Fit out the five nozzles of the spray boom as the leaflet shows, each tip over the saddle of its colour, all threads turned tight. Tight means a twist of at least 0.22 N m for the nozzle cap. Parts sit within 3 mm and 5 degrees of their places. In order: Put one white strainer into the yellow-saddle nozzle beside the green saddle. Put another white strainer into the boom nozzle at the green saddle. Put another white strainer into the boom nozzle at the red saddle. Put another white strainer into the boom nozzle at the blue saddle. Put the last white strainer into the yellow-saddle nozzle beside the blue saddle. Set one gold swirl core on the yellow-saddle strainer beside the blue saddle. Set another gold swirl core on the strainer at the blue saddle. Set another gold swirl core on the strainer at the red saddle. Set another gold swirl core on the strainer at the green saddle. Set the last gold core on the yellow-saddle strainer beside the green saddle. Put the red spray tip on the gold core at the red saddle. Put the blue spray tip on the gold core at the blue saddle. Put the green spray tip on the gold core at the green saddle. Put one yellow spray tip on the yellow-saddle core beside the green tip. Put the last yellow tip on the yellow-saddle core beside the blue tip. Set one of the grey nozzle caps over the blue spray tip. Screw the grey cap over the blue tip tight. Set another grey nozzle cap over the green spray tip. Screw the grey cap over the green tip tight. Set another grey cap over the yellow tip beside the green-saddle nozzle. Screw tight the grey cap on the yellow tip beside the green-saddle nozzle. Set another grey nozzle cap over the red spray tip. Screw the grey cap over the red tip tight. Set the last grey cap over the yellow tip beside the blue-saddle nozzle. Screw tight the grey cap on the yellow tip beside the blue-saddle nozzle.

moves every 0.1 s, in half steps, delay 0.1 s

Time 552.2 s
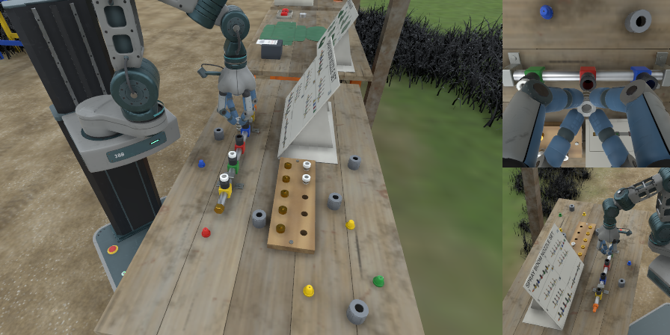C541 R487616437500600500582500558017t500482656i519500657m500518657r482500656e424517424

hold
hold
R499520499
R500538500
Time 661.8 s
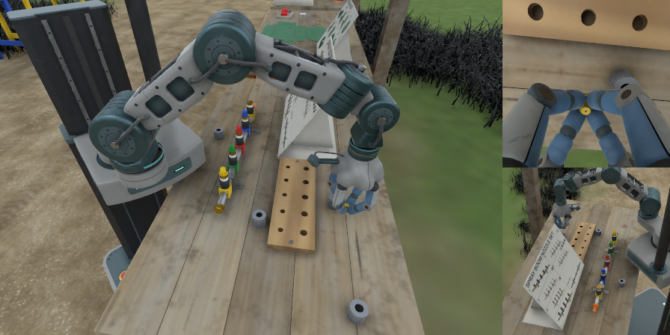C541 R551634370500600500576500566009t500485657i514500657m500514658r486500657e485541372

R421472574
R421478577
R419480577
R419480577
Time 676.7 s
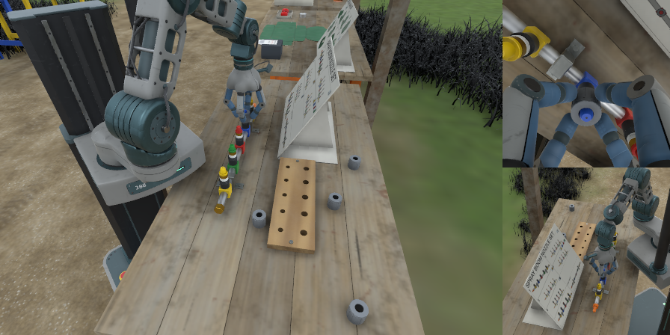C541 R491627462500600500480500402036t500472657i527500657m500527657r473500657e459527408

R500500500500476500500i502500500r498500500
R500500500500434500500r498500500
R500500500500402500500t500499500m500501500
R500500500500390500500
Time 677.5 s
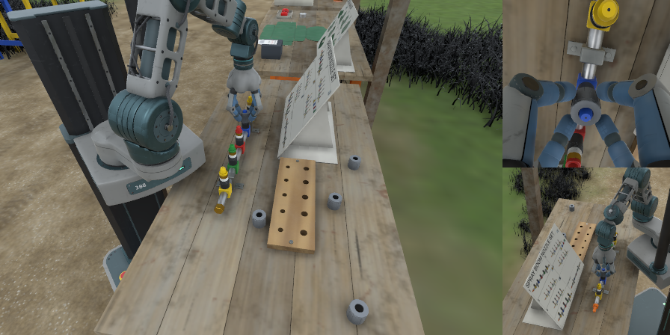C541 R491627462500600500584500446040t500471657i529500657m500529657r471500657e459526409

R500502500500388500500
R500500500500388500500
R500500500500388500500
R500500500499388501500
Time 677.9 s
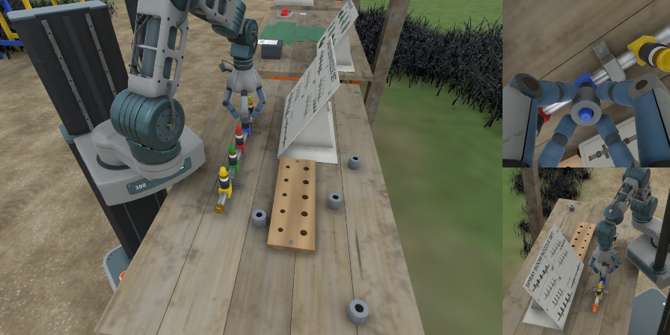C541 R491627462501600500597499523040t500471657i529500657m500529657r471500657e459525409

R500500500499388501500
R500500500500388500500
R500500500500388500500
R499500499500386500500
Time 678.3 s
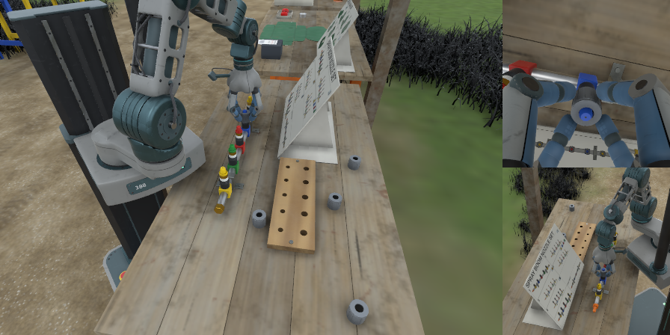C541 R491627462500600500551500586040t500471657i529500657m500529657r471500657e460525409

R500500500500386500500
R500500500500388500500
R500500500500388500500
R500500500500388500500
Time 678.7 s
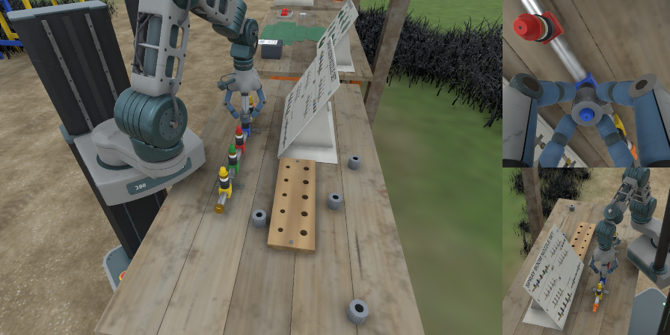C541 R491627462500600500473500596040t500471657i529500657m500529657r471500657e460524409

R500498500500388500500e497504497
R500498500500388500500
R499500499500388500500
R500500500500388500500
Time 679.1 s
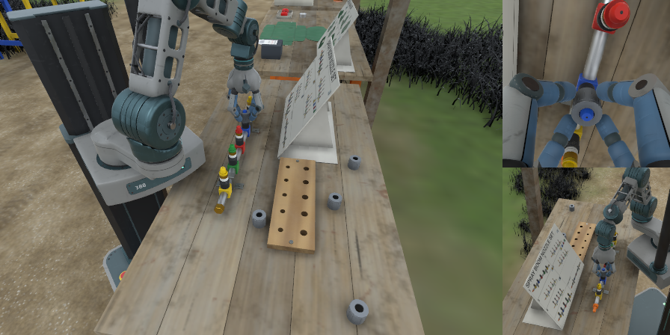C541 R491627462500600500412499548040t500471657i529500657m500529657r471500657e460525409

R500500500500388500500
R499500499500388500500
R499500501500388500500
R500500500500388500500
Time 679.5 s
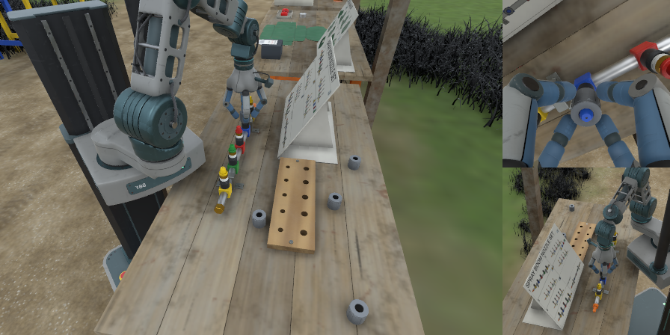C541 R491627462499600500405499470040t500471657i529500657m500529657r471500657e460525409

R500500500501412499500
R499500499501454499500
R500500500500486500500
hold
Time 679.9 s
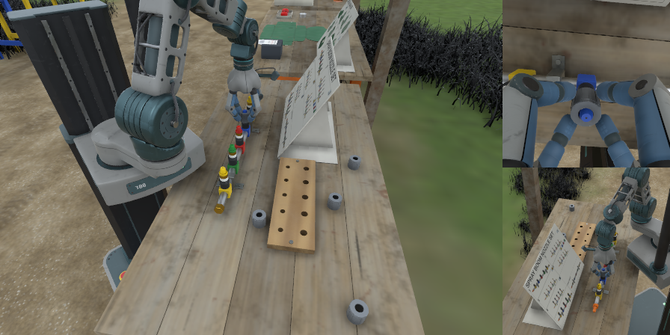C541 R491627462500600500425500434040t500471657i529500657m500529657r471500657e460524409

hold
Rt500503500i495500500m500495500r504500500
hold
Rt500503500m500495500r504500500
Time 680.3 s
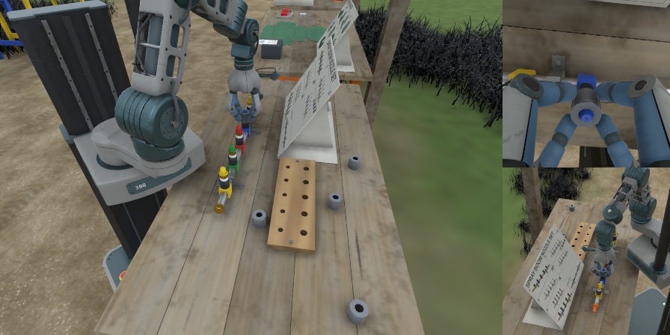C541 R491627462500600500424500435035t500473657i526500657m500526657r473500657e460524409

Rt500503501i495500500m500495500r504500500
Rt500503501i495500500m500501500r499500500
Rt500504501i501500500m500501500r499500500
Rt500503498i494500497m500493497r506500497
Rt500507496i487500494m500484494r514500495
R499500499500508500500t500508495i483500492m500481492r517500493
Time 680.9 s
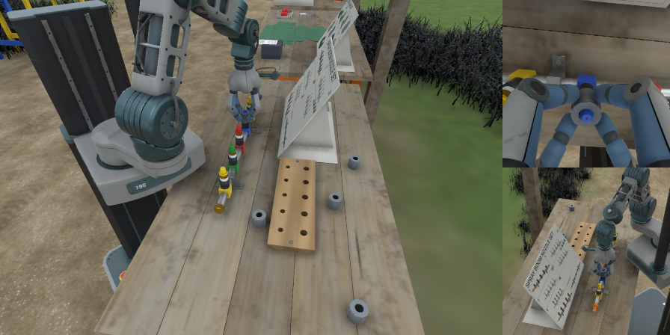C541 R491627462500600500424500435030t500476658i524500657m500525658r474500657e460524409

R499498499500544500500i485500493r515500494
R500498500500586500500m500484493
R500498500500608500500t500509496i484500493m500483492r516500493
R500498500500612500500t500510495i482500491m500481491r518500492
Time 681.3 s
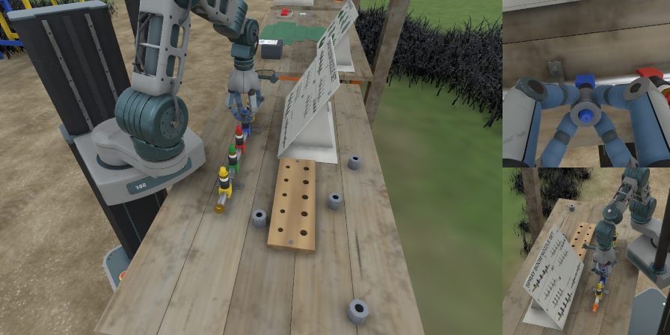C541 R491627462499600500405499470029t500476657i523500657m500524657r475500657e460524409

R500498500499612499500t500511495i480500490m500479490r520500491
R500498500499612499500t500512494i479500489m500478489r521500490
R500498500500614500500t500512495e496508496
R501498501501614499500
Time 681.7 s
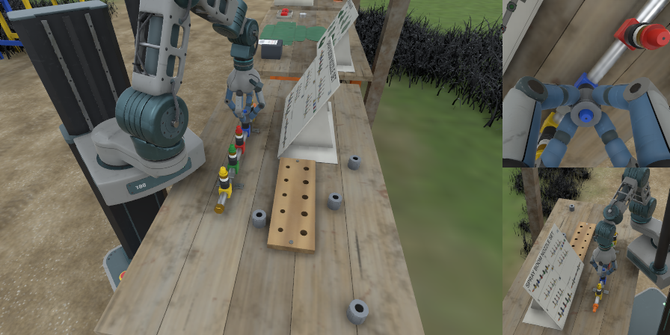C541 R491628462500600500412500547028t500477656i523500657m500524657r476500657e460525409

R500498500501614499500
R501498501500612500500
R501498501500612500500
R501498501500612500500
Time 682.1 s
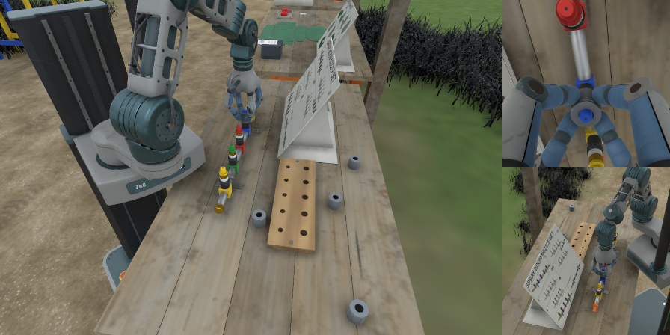C541 R491628462500600501473499596028t500477657i523500657m500524657r476500657e459525409

R503498500500614500500
R503498500500614500500
R503498500500614500500
R501498499500612500500
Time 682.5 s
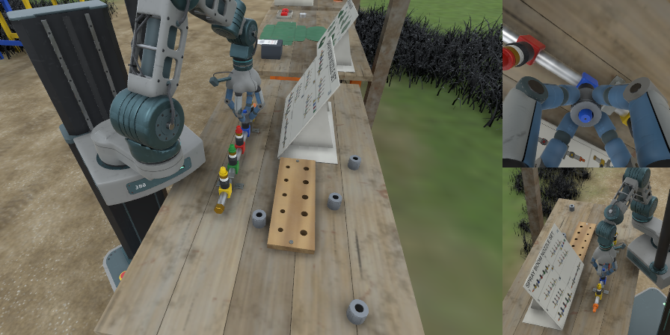C541 R491628462500600500542500591028t500477657i523500657m500524657r476500657e459525409

R501498499500612500500
R501498499500614500500
R501498499500614500500
R501498499500614500500
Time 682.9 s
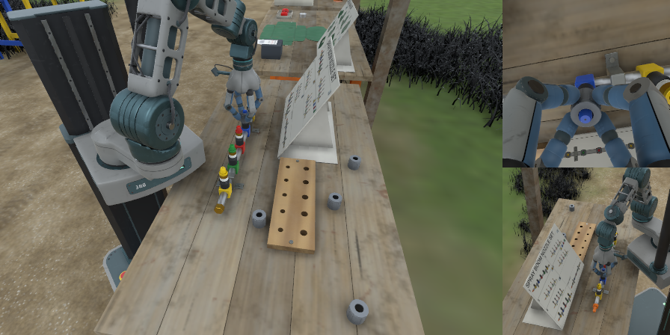C541 R491628463501600500597499523028t500477657i523500657m500524657r476500657e459525409

R501498499500612500500
R501498499500612500500
R500498497500612500500e496508496
R500498497500614500500i479501489m501478488r520501490
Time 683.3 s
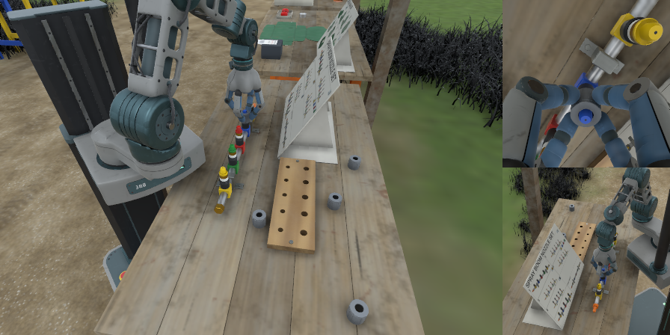C541 R491628463500600499589499455028t500477657i523500657m500524657r476500657e459526409

R500498497500614500500i479501490m501478489r520501491
R500500497500612500500i479501489m501478489r520501490
R499498499500612500500i479501489m501478489r520501490
R499498499501606499500i480501490m501478489r521501490
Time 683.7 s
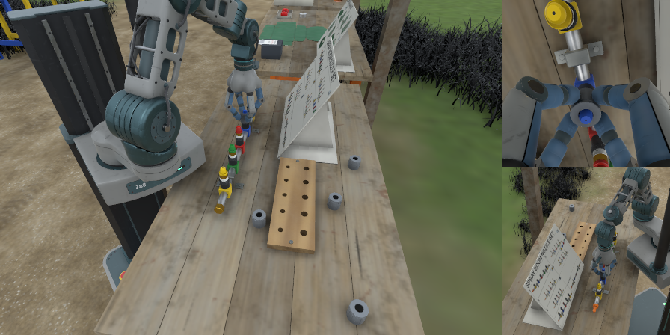C541 R491628463500600500519500402028t500477657i523500657m500524657r475500657e459527409

R499498499500568500500i479501489m501478489r521501490
R499498499500528500500i480501490m501478489r521501490
Ri479501489m501478489r521501490
Ri480501490m502478489r521501490
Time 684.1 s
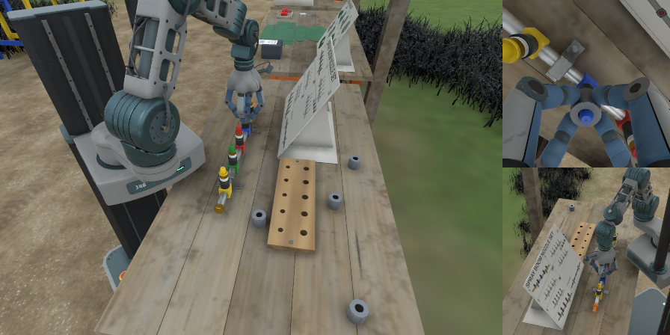C541 R491628462500600500478500402028t500477657i523500657m500524657r475500657e459527409

Ri480501490m502478489r521501490
Rt500506497i489501495m501489495r511501495
Rt500501500i499500500m500501500r499500500
Rt500498500i502500500m500502500r498500500
Rt500496500i504500500m500504500r496500500
hold
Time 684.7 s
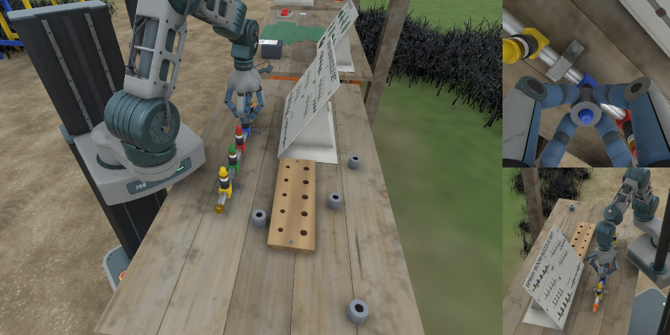C541 R491628462500600500479500402034t500474657i525500657m500526658r473500657e459527409

Rr499500500
Ri502500500m500502500r499500500
Rt500499500i502500500
R500500500500476500500
R500500500500432500500t500499501
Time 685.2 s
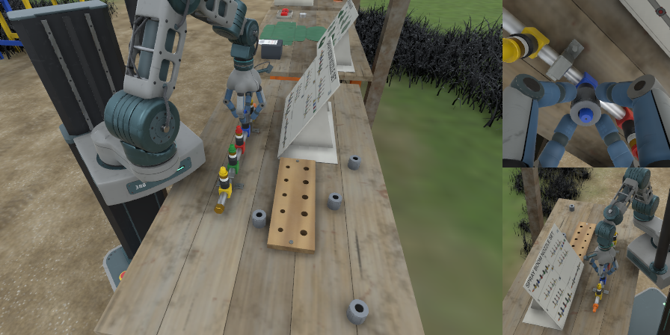C541 R491628462500600500480500402039t500472657i528500657m500529658r471500657e459527409

R500500500500400500500i501500500
R500500500500388500500
R500500500500388500500
R500500500500388500500
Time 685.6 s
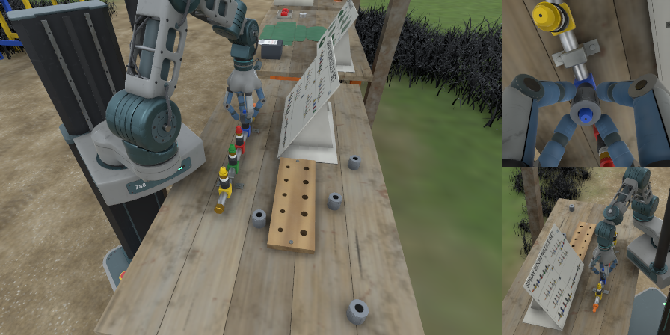C541 R491628462500600500547500412040t500471658i529500657m500529658r471500657e459526409

R500500500500388500500
R500500500500386500500
R499500501500386500500
R500500500500388500500
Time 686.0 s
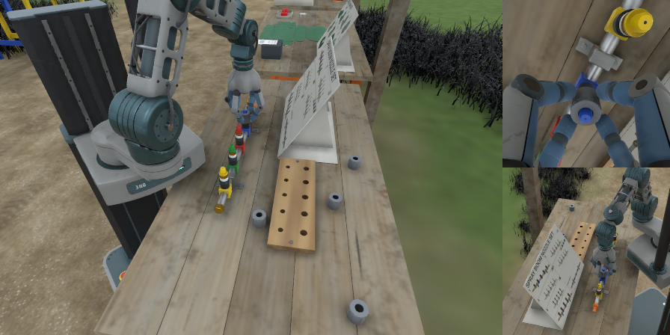C541 R491628462500600500596499473040t500471658i529500657m500529658r471500657e459526409

R500500500499388501500
R500498500499388501500
R500498500500388500500
R499500499500388500500e497502497
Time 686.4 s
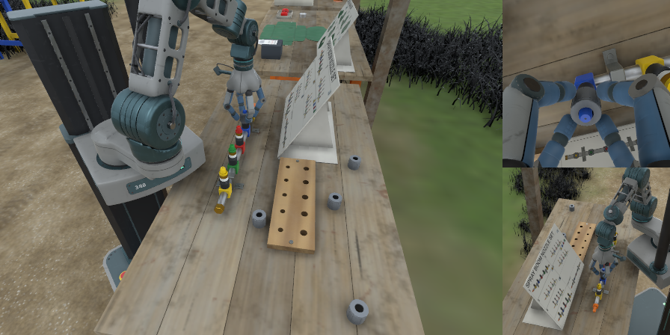C541 R491628463500600500586500551040t500471658i529500657m500529658r471500657e460525409

R499500499500386500500
R500500500500386500500
R500500500500388500500
R500500500500388500500
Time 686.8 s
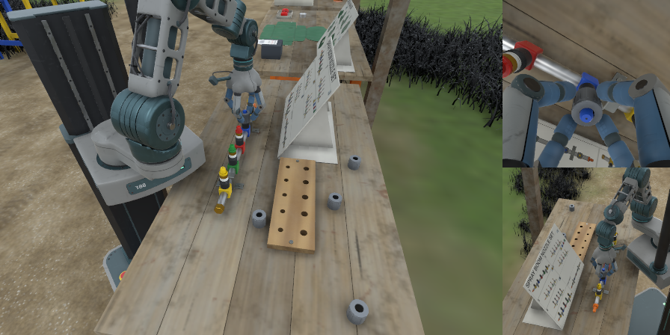C541 R491628462500600500523500597040t500471658i529500657m500529658r471500657e460525409

R500500500500388500500
R500500500500388500500
R500500500500388500500
R500500500500386500500
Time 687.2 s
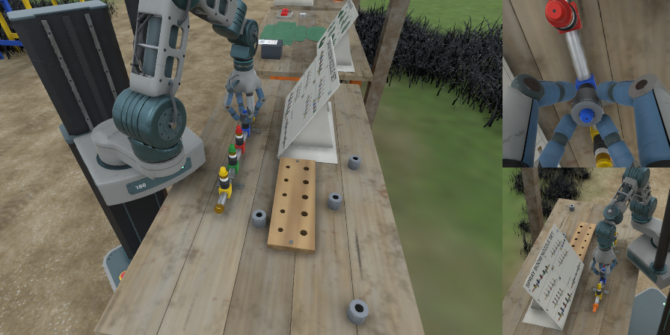C541 R491628462500600501446499584040t500471658i529500657m500529658r471500657e460525409

R500500500500386500500
R500500500500388500500
R500498500500388500500
R499498501500388500500
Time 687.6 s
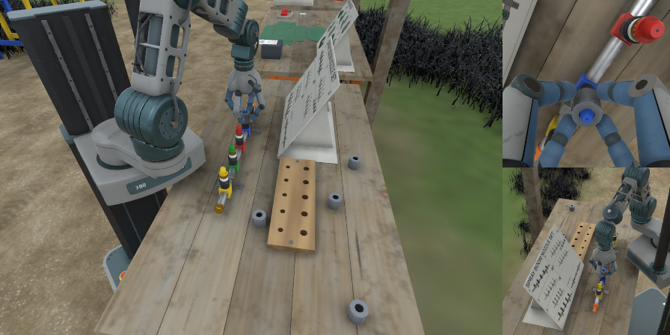C541 R491628462499600500402499519040t500471658i529500657m500529658r471500657e460524409

R499500501501388499500
R500500500501388499500
R500500497500412500500
R499500499500454500500
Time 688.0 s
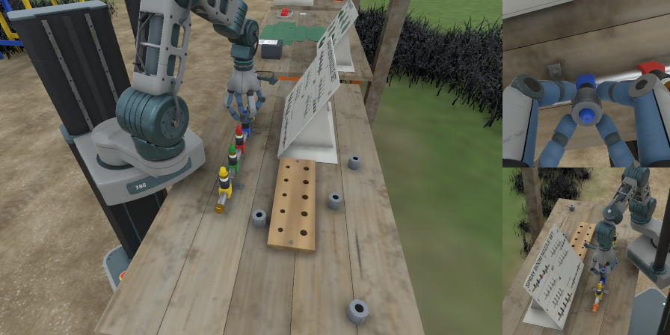C541 R491628463500600501413500451040t500471658i529500657m500529658r471500657e460524410

R500500500
hold
hold
hold
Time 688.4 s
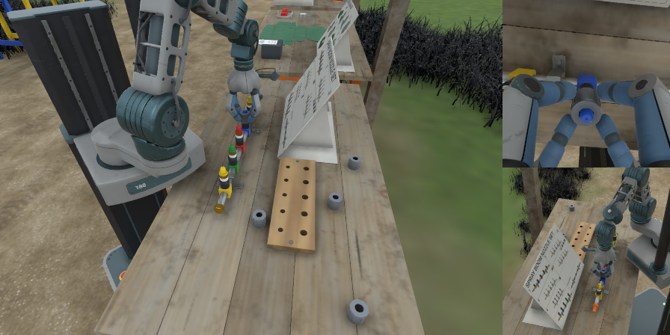C541 R491628462500600500425500434040t500471658i529500657m500529658r471500657e460524410

Rt500506500i495500500m500495500r505500500
hold
Rt500506500i495500500m500495500
Ri495500500m500495500r505500500
Rt500501499i495500500m500499500r499500500
Rt500506497i493500497m500492496r507500497
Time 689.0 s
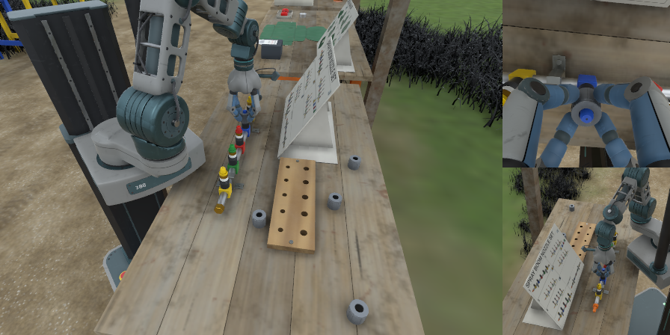C541 R491628462500600500424500434031t500476658i524500658m500525658r474500658e460524410

Rt500512494i485500492m500484492r516500492
hold
R500500500500506500500
R500498500500544500500m500485493
R500498500500586500500m500484493e496506496
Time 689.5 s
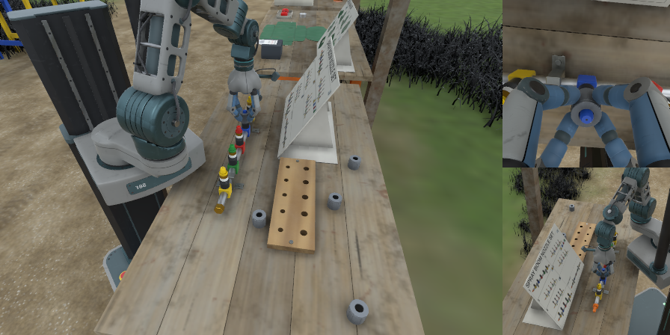C541 R491628462499600500421500438028t500477657i523500657m500524657r476500657e460524410

R500498500499608499500t500512495i485500492m500483492r516500492
R500498500499612499500t500513495i482500492m500481491r518500492
R500498500500612500500t500514493i481500490m500479489r521500490
R500498500500612500500r520500490
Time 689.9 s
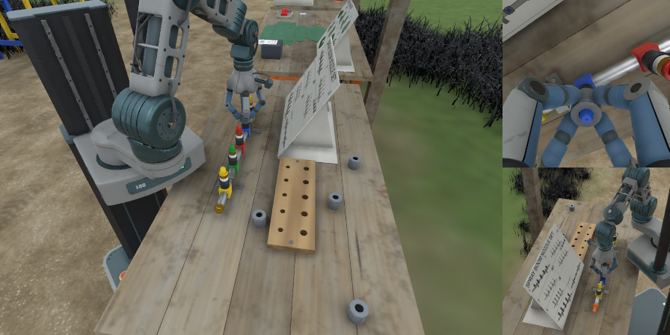C541 R491628462500600500400500508027t500477657i523500657m500524657r476500657e460525409

R500498500500612500500i480500490
R500498500500614500500t500514494
R500498500500614500500
R500498500500612500500
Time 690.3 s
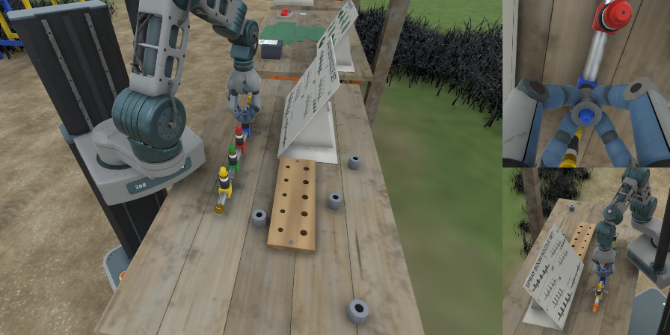C541 R491628462500600500437500578027t500478657i523500657m500524657r476500657e460525409

R501498501500612500500
R501498501500614500500
R501498501500614500500
R501498501500612500500
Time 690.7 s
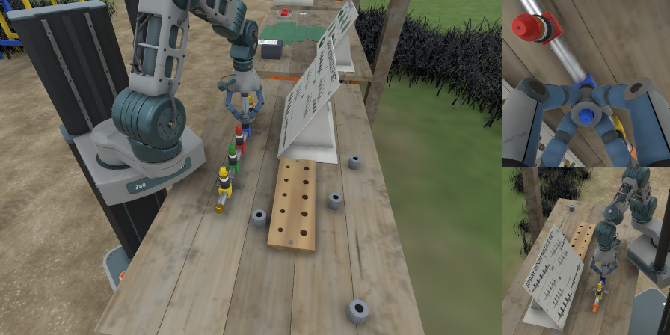C541 R491628462500600500513500599027t500477657i523500657m500524657r476500657e460525409

R501498499500612500500e499508499
R501498499500612500500
R501498499500614500500
R501498499500614500500
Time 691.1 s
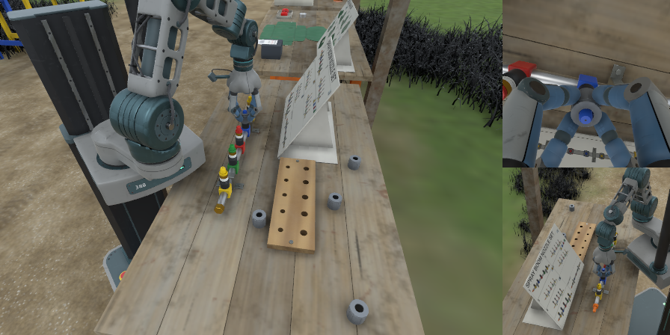C541 R491628462500600500580500560027t500477657i523500657m500524657r476500657e460526409

R501498499500614500500
R501498499500612500500
R501498499500612500500
R501498499499614499500
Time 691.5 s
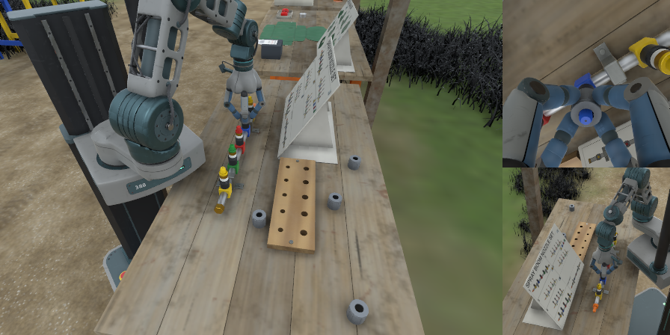C541 R491628463500600500600500494027t500477657i523500657m500524657r476500657e460526409

R501498499499614499500
R501498499500612500500
R500498497501612499500
R500498497500614500500e495508494
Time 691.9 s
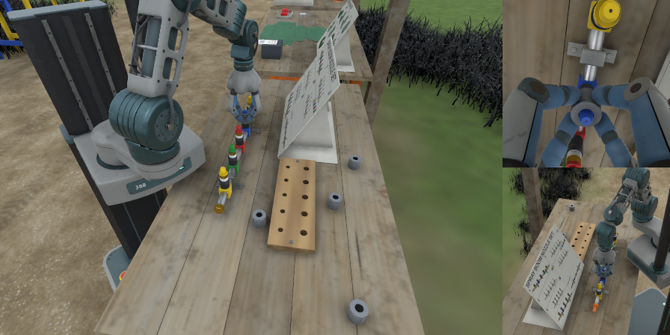C541 R491628463500600500557500418027t500477657i523500657m500524657r476500657e460526409

R500498497500614500500
R500498497500606500500
R499498499500568500500
R499498499
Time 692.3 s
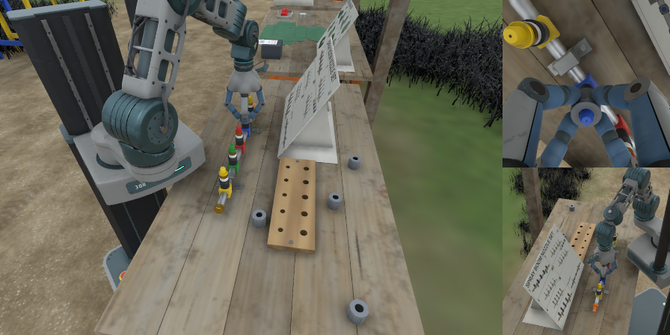C541 R491628463499600500485500401027t500477657i523500657m500524657r476500657e459527409

R499498499499504499500
hold
hold
hold
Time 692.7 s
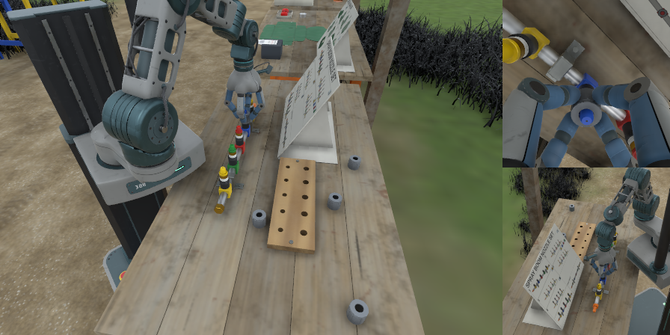C541 R491628463500600500480500402027t500477657i523500657m500524657r476500657e459527409

Rt500507497i490500495m500489495r510500495
Rt500501500i499500500m500501500r499500500
Rt500498500i502500500m500502500r498500500
Rt500496500i504500500m500504500r496500500
hold
R500500500t500498500i503500500
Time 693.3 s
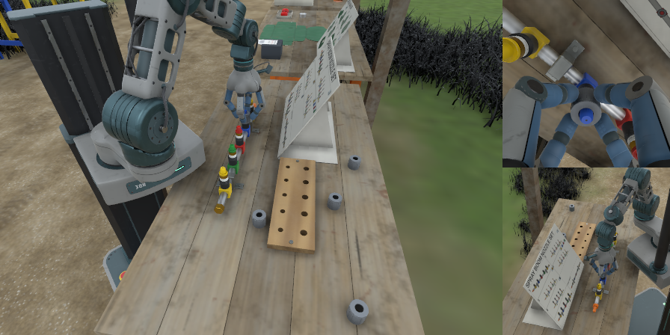C541 R491628462500600500480500402035t500473657i527500657m500527657r473500657e459527409

Rt500498500
Rt500498500m500501500
R500500500500476500500i501500500r499500500
R500500500501434501500i501500500
R500500500501402501500m500501500
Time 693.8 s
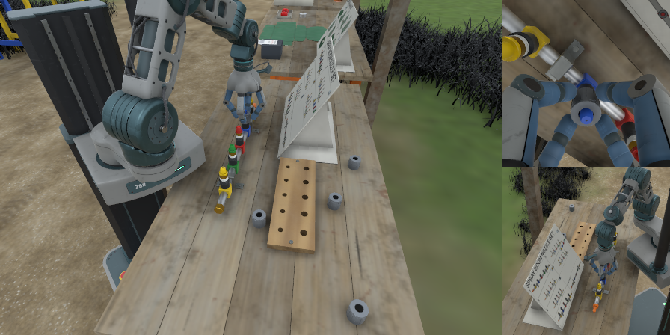C541 R491628462500600500491500400039t500471658i529500657m500529657r471500657e459527409

R500500500500390500500
R500498500500386500500
R500500500500386500500
R500500500500388500500
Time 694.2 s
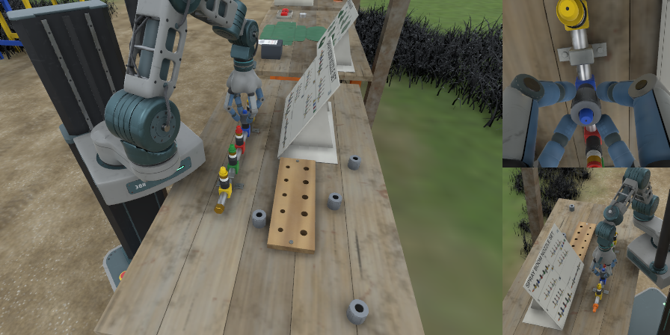C541 R491628462500600500564500423040t500471658i529500657m500529657r471500657e459526409

R500500500500388500500
R500500500500388500500
R499500499500388500500
R499500499500388500500
